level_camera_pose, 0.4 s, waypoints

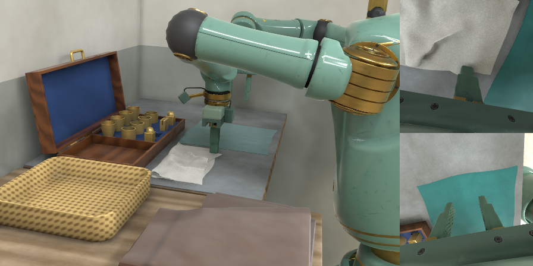R 134 308 1410, 1 100 -1, 97 -1 -24, 42. L 58 392 1145, 1 100 2, 24 -2 97, 0. Base. Camera 411, 2 29 96, 100 -5 0
R534577602501600499597499476042 L514598536501600502524498597000 B500500500

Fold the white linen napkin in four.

L514599536501600502524498597000
